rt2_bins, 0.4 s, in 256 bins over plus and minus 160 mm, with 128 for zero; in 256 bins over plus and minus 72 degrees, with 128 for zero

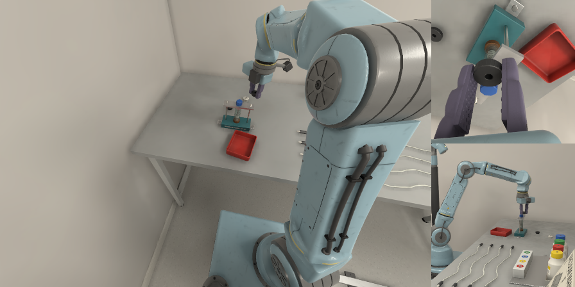R 515 152 154, 0 0 -100, -71 -70 0, 24. Camera 13 200 489, 60 12 -79, 20 -98 0

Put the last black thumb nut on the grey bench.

0 154 122 107 128 129 49 199
